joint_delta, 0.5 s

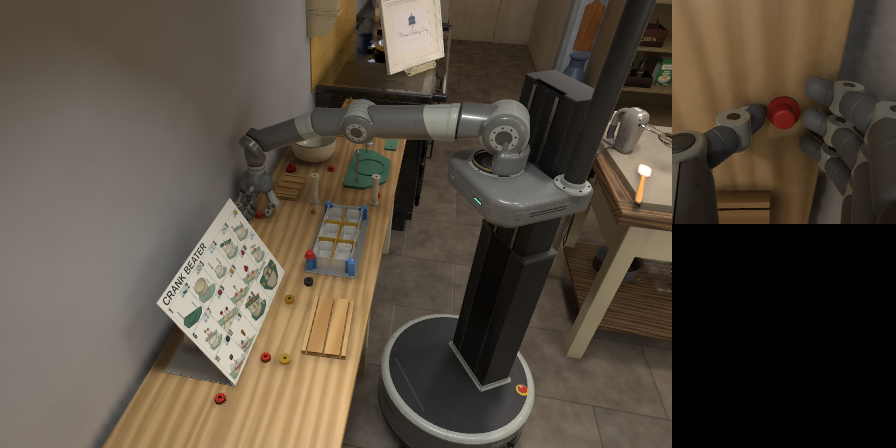R joints 37 91 -12 27 -5 71 -32, 644 -493 25, 4 -2 -100, 85 -52 4, 34, tips 0 -30 176, 30 27 178, 0 28 178, -30 27 178. Torso joints 930. Base. Camera 847 910 1036, -27 -75 -61, -94 33 1

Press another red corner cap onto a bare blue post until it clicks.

R501498501506502494500473t500521494i500487498m500485497r500487498 B500500500
